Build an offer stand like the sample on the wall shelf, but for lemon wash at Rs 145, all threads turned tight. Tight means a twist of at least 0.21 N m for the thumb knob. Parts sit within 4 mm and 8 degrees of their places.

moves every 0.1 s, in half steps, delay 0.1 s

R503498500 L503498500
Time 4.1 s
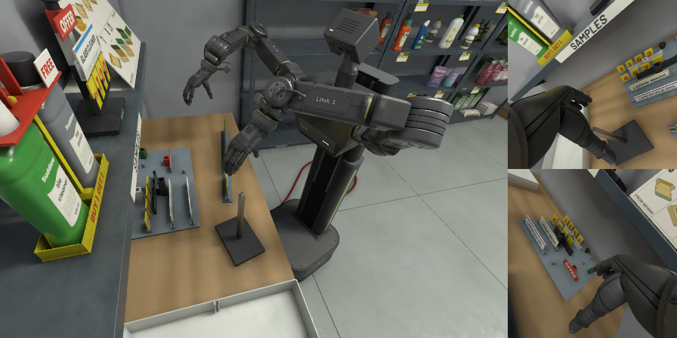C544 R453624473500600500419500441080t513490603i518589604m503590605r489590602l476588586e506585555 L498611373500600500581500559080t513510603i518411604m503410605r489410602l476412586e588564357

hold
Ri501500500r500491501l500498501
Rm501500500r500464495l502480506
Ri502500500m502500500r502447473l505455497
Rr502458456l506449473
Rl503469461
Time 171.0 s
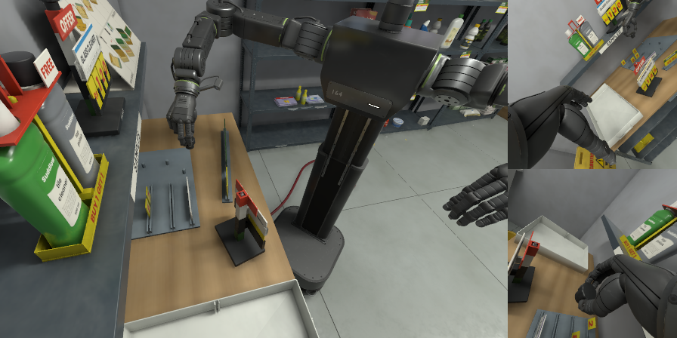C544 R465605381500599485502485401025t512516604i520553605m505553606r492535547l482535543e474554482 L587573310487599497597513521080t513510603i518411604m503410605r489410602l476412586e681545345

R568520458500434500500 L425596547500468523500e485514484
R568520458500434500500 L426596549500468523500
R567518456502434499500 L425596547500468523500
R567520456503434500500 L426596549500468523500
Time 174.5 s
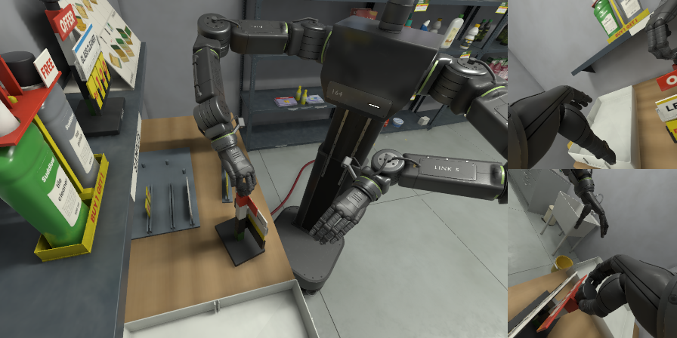C544 R501621357505599489553488416025t512516604i520553605m505553605r492536547l482535543e474550448 L548621331458589480559543568080t513510603i518411604m503410605r489410602l476412586e648569329

R503498500498542497500
R502500503500528497500e536414458
R502500506502524499500e524448472
R504500505500524500500e502498499
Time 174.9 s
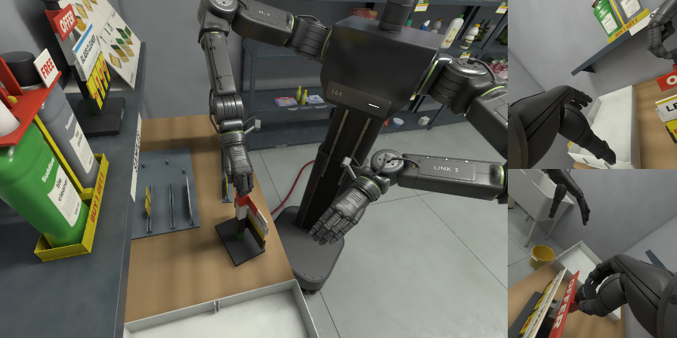C544 R500620357503599486529486405025t512515605i520553605m505553605r491536547l481535542e479536443 L548621331459589480559543568080t513510603i518411604m503410605r489410602l476412586e648569329

R502500503500526500500
R502500503498526501500
R500500503498526501500t505515497
R501500502498528501500
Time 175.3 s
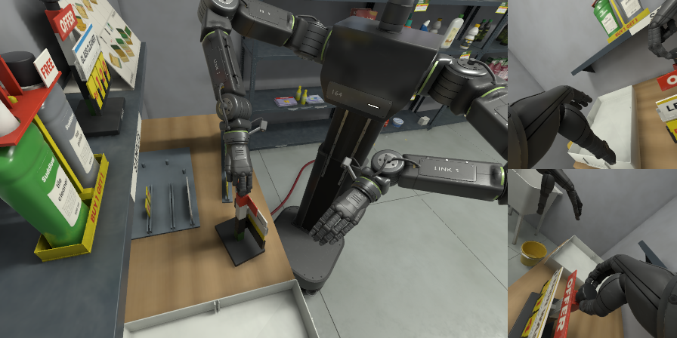C544 R501620357501599486516486402025t511516605i520553605m505554606r491536547l481535542e476542447 L548621331459589480559543568080t513510603i518411604m503410605r489410602l476412586e648569329

R501500502500548500500
R501500502500578500500
R501500502500606500500e501552462
R501500502498618501500e517532427
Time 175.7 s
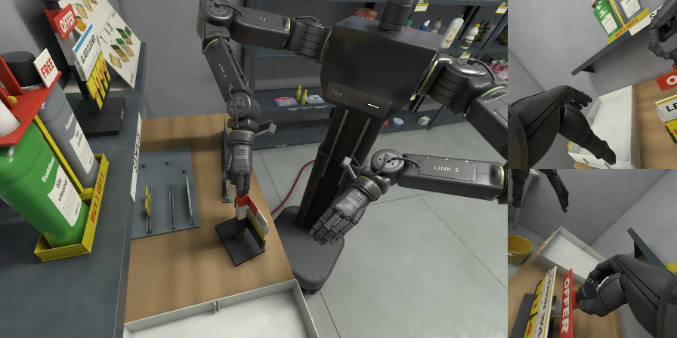C544 R500621357496599487485487402024t512516605i520553605m505554606r491536547l481535542e474551447 L548621331459589480559543568080t513510603i518411604m503410605r489410602l476412586e648569329

R501498502497596502500e521512426
R502498503497556502500
R502498503498524501500
hold
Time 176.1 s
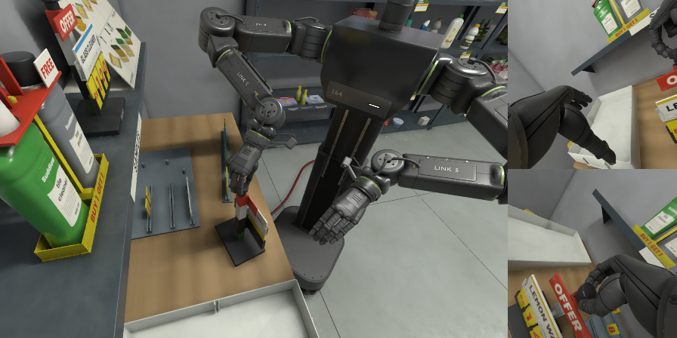C544 R500620357490599489441485421025t512516605i520553605m505554606r491536547l481535542e477552438 L548621331459589480559543568080t513510603i518411604m503410605r489410602l476412586e648569329

hold
hold
R504498505499500498500t502509499i499495499m500495498
R505496506500492497500t500502500i500499500m500499500
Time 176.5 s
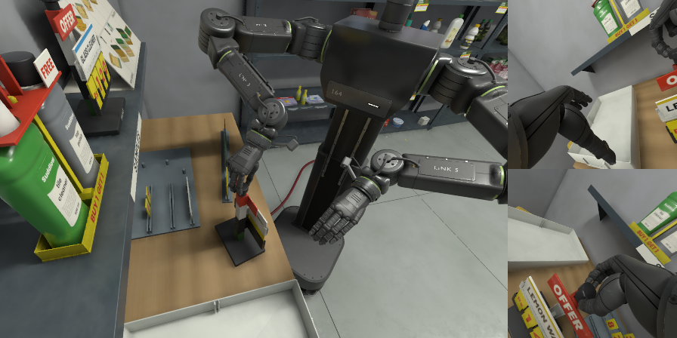C544 R500620357490599489439485422025t513516605i520554605m505554606r491536547l481535542e477552438 L548621331459589480559543568080t513510603i518411604m503410605r489410602l476412586e648569329

R505498506510456493500t500499500i500501500m500501500e491484532
R504500505518418491500t500498500i500501500m500501500e490468546
R502498503523396490500t500497500i500501500m500501500
R502496503522392493500t500497499i500501499m500501499
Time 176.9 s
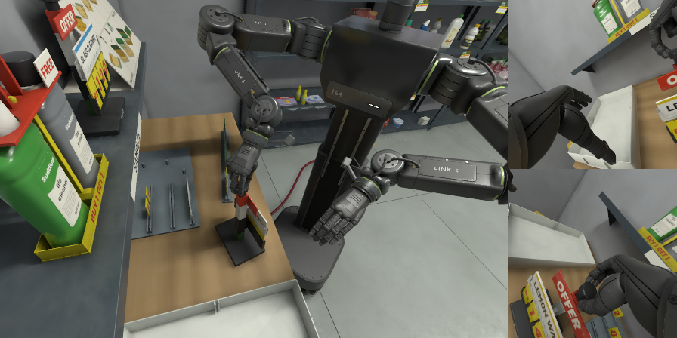C544 R500621358496600494463493407029t513515605i520557606m505558607r491536547l481535542e475548444 L548621331459589480559543568080t513510603i518411604m503410605r489410602l476412586e648569329

R500494500519398495500t500496500i500506499m500506499r500500501l500500501e509462496
R500494497517402499500t500499500i499506499m500506498r500498505l501498503e503502488
R501494494517404502500t500501500i499506499m500505498r500499503l500499503e496544485
R503496498518398507500t500503500i500502500m500501499r501498504l501498505
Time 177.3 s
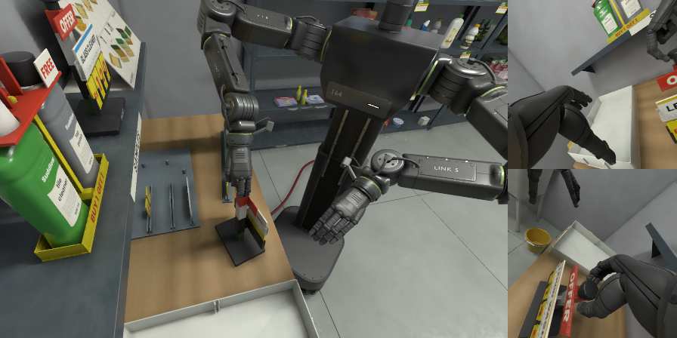C544 R500620358497600506521506403039t512512605i520564605m505564605r491535550l482534544e476546443 L548621331459589480559543568080t513510603i518411604m503410605r489410602l476412586e648569329

R506498501519384508500i500499501r501498503l500500503
R507498502513374507500m500499501
R508498504508366504500m500499501r500500502l500500501e523538435
R506498505503366500500r499501502l501499502e529524430
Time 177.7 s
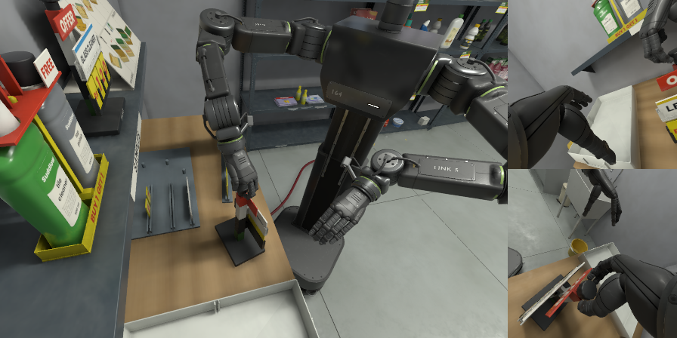C544 R500620358486598511576517438037t513515604i520564606m505565605r492533553l482534548e477555436 L548621331459589480559543568080t513510603i518411604m503410605r489410602l476412586e648569329

R505498506500366500500e536506425
R504498505500388500500l500500501e537490434
R502498503500430500500
hold
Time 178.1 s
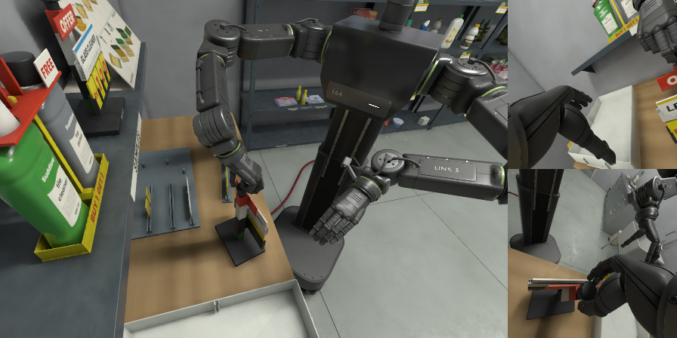C544 R500620358483598500598517504036t513515605i520563606m505564605r491534555l482533550e482555425 L548621331459589480559543568080t513510603i518411604m503410605r489410602l476412586e648569329

hold
hold
hold
hold
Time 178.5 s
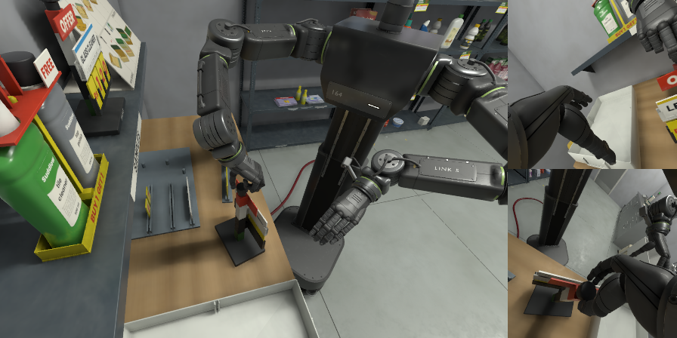C544 R500620358483598499598517511036t513515605i520563606m505564605r491534555l482533550e483555425 L548621331459589480559543568080t513510603i518411604m503410605r489410602l476412586e648569329

hold
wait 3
Rt500505500i500494500m500495500
R501500504
Rt500505500i500494500m500495500e504494495
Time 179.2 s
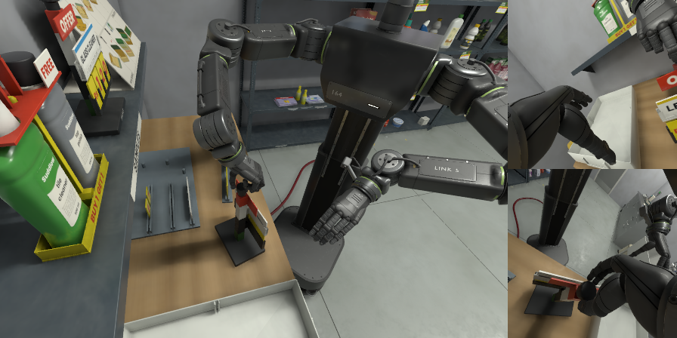C544 R500620358483598499598517511031t513517605i520560606m505561605r491534555l482533550e483555425 L548621331459589480559543568080t513510603i518411604m503410605r489410602l476412586e648570329

R501500504t500502500i500494500m500495500
Rt500499500i500499500m500495500
Rt500504499i500497499m500499499
Rt501509498i500495498m500498498r500500499l501500499
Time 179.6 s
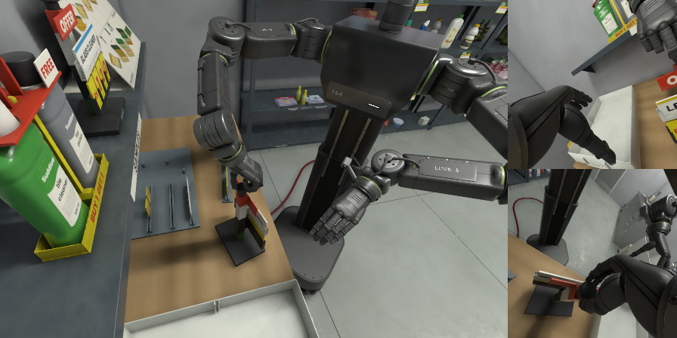C544 R501620358483598499598518511027t512517605i520558606m505557606r491534555l482533550e483554424 L548621331458589480559543568080t513510603i518411604m503410605r489410602l476412586e648569329

Rt501513497i499494498m500497498r500500497l501500498
Rt501511498m500496499
Ri499494499m500495499l501500498
Ri499493499r500500498l500500498
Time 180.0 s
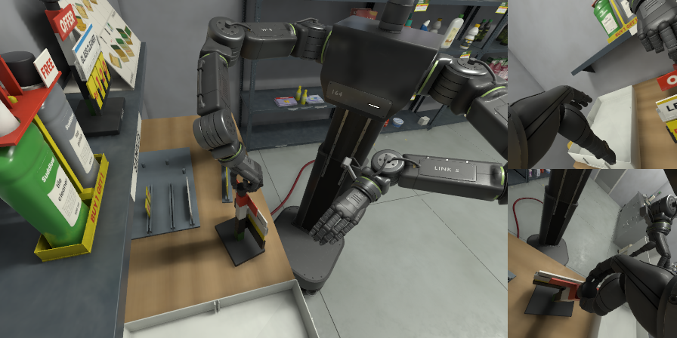C544 R500620358483598499598517511025t512519604i520557606m505558605r491534553l482533547e483554424 L548621331459589480559543568080t513510603i518411604m503410605r489410602l476412586e648569329

Rt501511498r500500498
R500498503498524501500
R500500500498570501500r500500498l500500498e483488533
R500500500498612501500t502512497r500500498
R499500498498636501500i499493498m500495498r500501498e478458554
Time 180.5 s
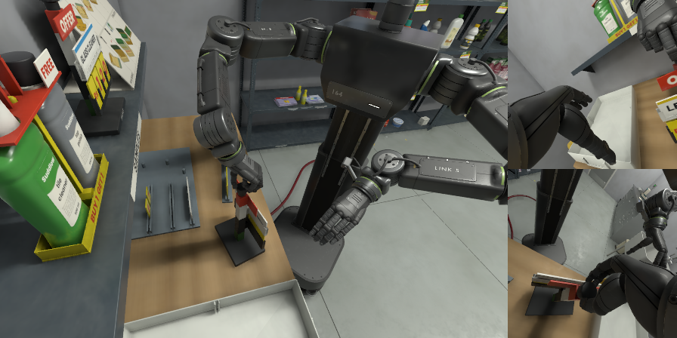C544 R500620358482598502598518489025t512519604i520557606m505558605r492533550l482533545e481552429 L548621331458589480559543568080t513510603i518411604m503410605r489410602l476412586e648569329

R499500498499644498500r500501498l501501498
R497500500499644498500e490454543
R497498500497642500500e497456530
R497498500497638500500e507452512
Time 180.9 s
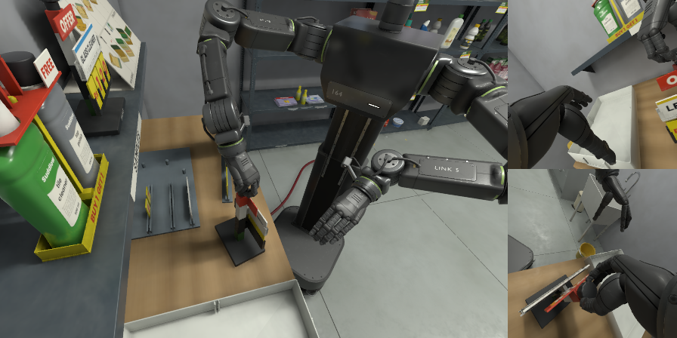C544 R500620358489598515558519421025t512520604i520557606m505558605r492534548l482534543e479544436 L548621331458589480559543568080t513510603i518411604m503410605r489410602l476412586e648569329

R498500501497636500500r500501499l499501500e506476501
R498500501497638500500e502500493
R496498501498642501500
R496498501497646502500t504512497r500501499
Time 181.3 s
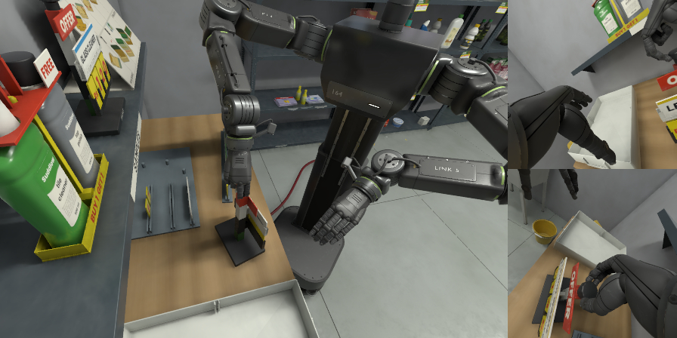C544 R500621358503598519484519403025t511520604i520557606m505558605r492535547l481535543e479541436 L548621330459589480559543568080t513510603i518411604m503410605r489410602l476412586e648569329

R497498502498646504500
R498498504498646504500e537490434
R498500504500646503500e549484425
R498500504500646503500e565466417
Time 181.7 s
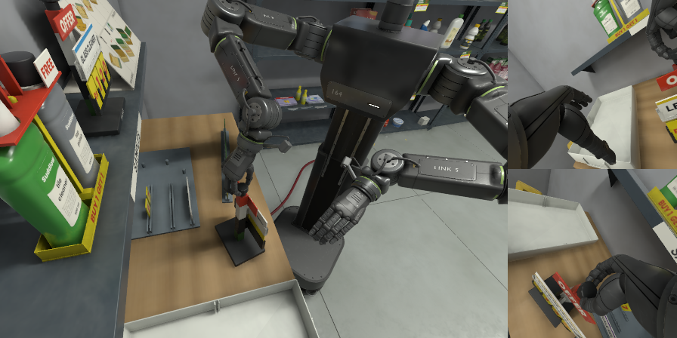C544 R500620358516598509416518448025t512520604i520557606m505558605r492536547l481535543e485540427 L548621331459589480559543568080t513510603i518411604m503410605r489410602l476412586e648569329

R499498506501628502500e566468425
R500498503501586502500
R501498502501542502500
hold
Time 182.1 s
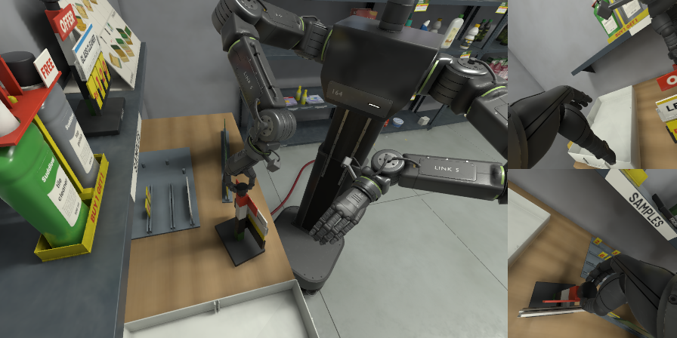C544 R500621358518598498402518511025t512519604i520557605m505558605r492536547l481535543e492536418 L548621331458589480559543568080t513510603i518411604m503410605r489410602l476412586e648569329

hold
hold
R501498502t504510498i499494499
R501498502500492500500t502504500i500498500m500498500
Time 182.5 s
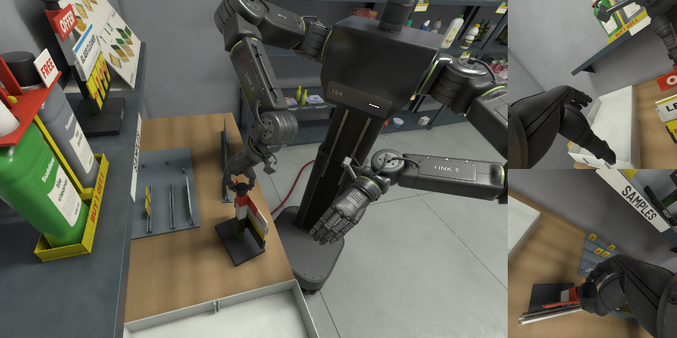C544 R499621358517599498402517514025t512519604i520557606m505558605r492536547l481535543e493535418 L548621331459589480559543568080t513510603i518411604m503410605r489410602l476412586e648569329

R503498500500452500500t500499500i500501500m500501500
R503498500500408500500t500499500m500501500e477490535
R504500499502374499500t500498500i500502500m500502500e451516560
R504498502500360500500t500498500i500502500m500502500e437536576
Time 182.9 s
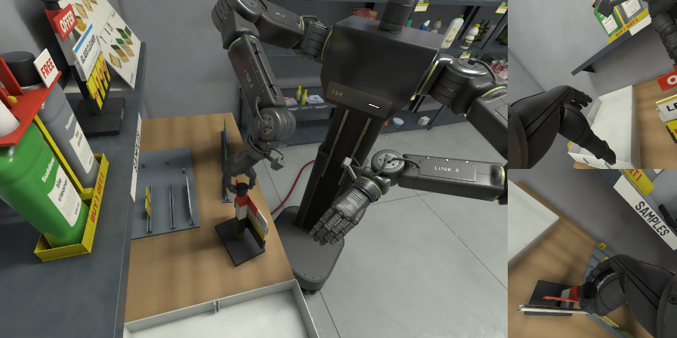C544 R500621357517598505405518473029t512518604i520559606m505560605r492536547l481535543e489535423 L548621330458589480559543568080t513510603i518411604m503410605r489410602l476412586e648569329

R504498502500356500500t500497500i500504500m500503500e435550580
R502498503497356500500t500498500m500503500e446550574
R502498503499356498500i500503500r500500501l500500501
R504498502499356498500r500499503l501499503 L501500502
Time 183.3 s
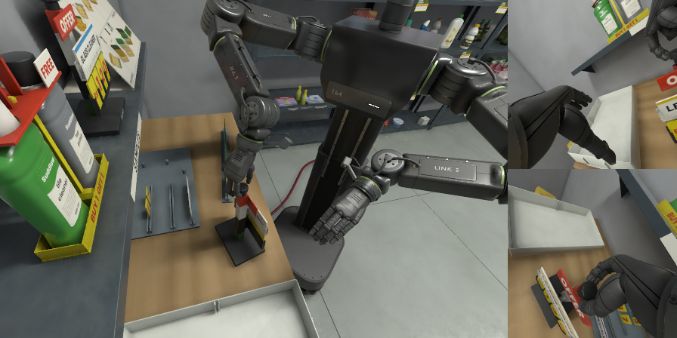C544 R500620358507598517457518411035t512515604i520563606m505563605r492536547l481535543e480542435 L548621331459589480559543568080t513510603i518411604m503410605r489410602l476412586e648569329

R503498500499356498500r500497504l501498504
R503498500497356500500t501500500r500499505
R501498502499356498500
R502500503499354498500r500500502l500500501
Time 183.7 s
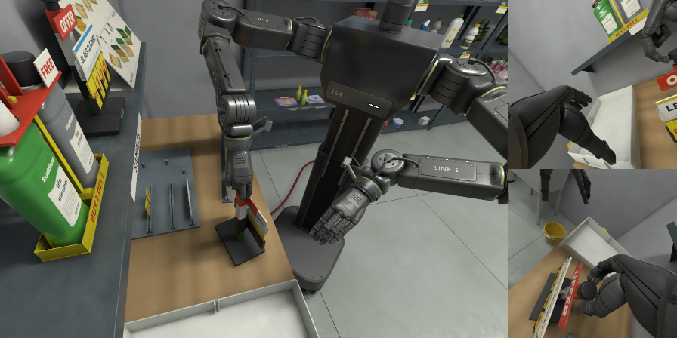C544 R500620358492598517538519409036t512515604i520563606m505564605r492534552l482533547e476550439 L548621331459589480559543568080t513510603i518411604m503410605r489410602l476412586e648569329

R504498505500354497500r500500502l500500501e509558463
R505500506499354496500l500500501e520542444
R506498505499354496500r500500502l500500501e531524431
R505498504499362498500l500500501e541496421
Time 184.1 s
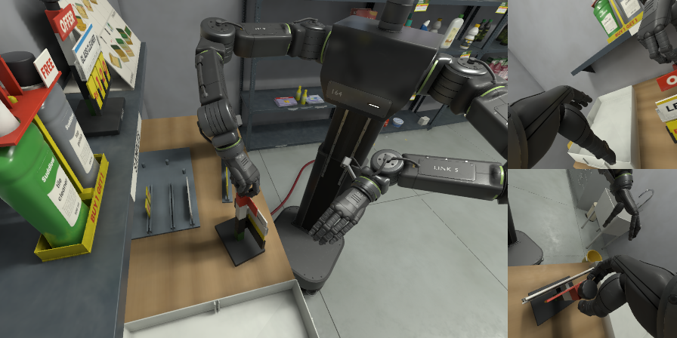C544 R500620358483598507593518468036t513515604i520563606m505564605r492534554l482533548e479557432 L548621331459589480559543568080t513510603i518411604m503410605r489410602l476412586e648569329

R504498502499400498500
Rr500500501l501500501
hold
R499498506
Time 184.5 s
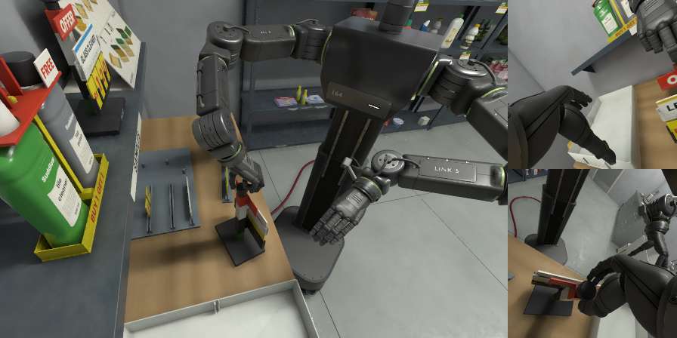C544 R500620358483599498598517510036t513515604i520563606m505564605r492534555l482533549e483556425 L548621330458589480559543568080t513510603i518411604m503410605r489410602l476412586e648570329

hold
hold
R502500503t500505500i500494500m500495500e504494495
Re505486494
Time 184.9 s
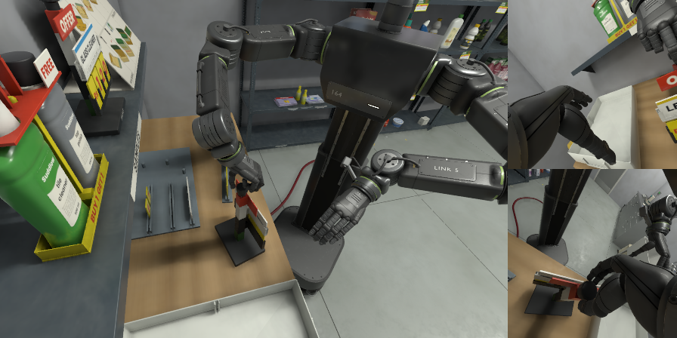C544 R500620358483598498598517511034t513516604i520562606m505563605r492534556l482533550e483556425 L548621331459589480559543568080t513510603i518411604m503410605r489410602l476412586e648570329

Ri500493500m500495500
Rt500501500m500495500
Ri500497499m500499499
R500500503500506500500t500507499i499496499m500498499r500500499
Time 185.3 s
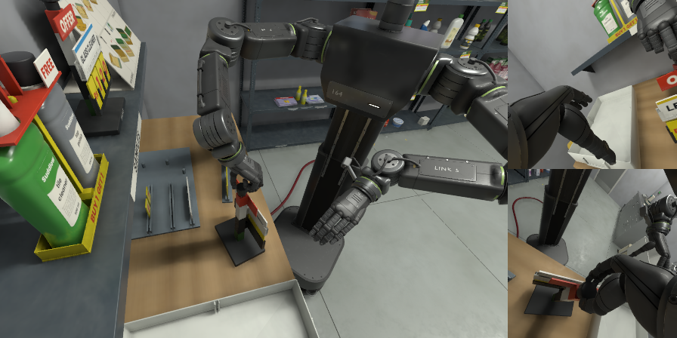C544 R500620358483598498598517511027t513518605i520558606m505558606r492534556l482533550e483554425 L548621331458589480559543568080t513510603i518411604m503410605r489410602l476412586e648569329

R501500502500546500500t501512497i499494498m500496498r500500497l500500498
R500500500498592501500t501513497i499493498m500495498
R502498499498626501500i499492498m500494498l500500498e474470555
R499498498498640501500r500500498l500500498
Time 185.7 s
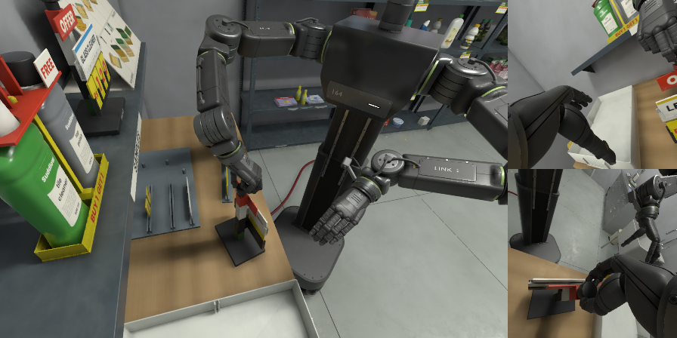C544 R500621358482598506594519470025t512520604i520557605m505558605r492534553l482533548e480552431 L548621331458589480559543568080t513510603i518411604m503410605r489410602l476412586e648569329

R499498498499644498500r500500498
R498498497497644500500t503512498r500500498l500500498e499442531
R499498498497638500500
R497498500497632500500r500500498l500501498e519438495
